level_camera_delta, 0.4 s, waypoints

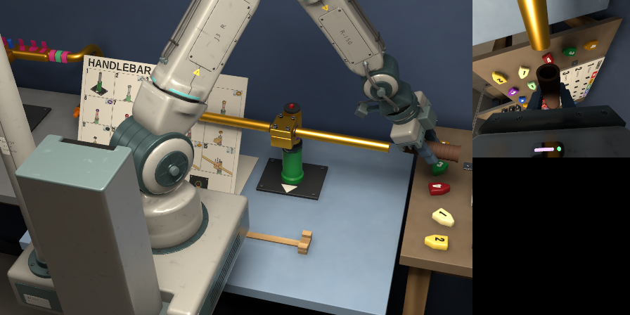R 346 880 1084, 54 84 3, 35 -26 90, 31. Base. Camera 1860, -4 63 78, 100 6 0

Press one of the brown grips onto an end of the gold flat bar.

R487511505500500499490 B500500500
